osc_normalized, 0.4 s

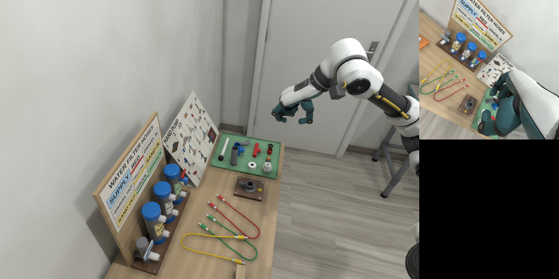R 331 -508 530, -12 -6 -99, 99 -3 -12, 18, tips 17 23 107, 17 69 108, 6 43 74, -10 40 66, -21 39 60. Base. Camera 402 126 1001, 20 -72 -67, -96 -27 -1

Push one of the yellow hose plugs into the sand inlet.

[0.331, -0.059, -0.472, -0.080, 0.026, -0.042, 0.64, -0.005, -0.007, -0.002, -0.002, -0.014, -0.007, 0.000, 0.000, 0.000, 0.000, 0.000, 0.000, 0.000, 0.000, 0.000, 0.000, 0.000, 0.000]
